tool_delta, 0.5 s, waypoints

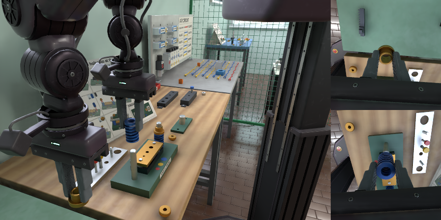R -79 243 492, 0 100 0, -94 0 35, 30. L -148 280 311, 0 100 0, -93 0 36, 23. Base. Camera 427, 0 39 92, 100 0 0

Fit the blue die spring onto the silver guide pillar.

R500500560500500500470 L500500500500500500477 B500500500
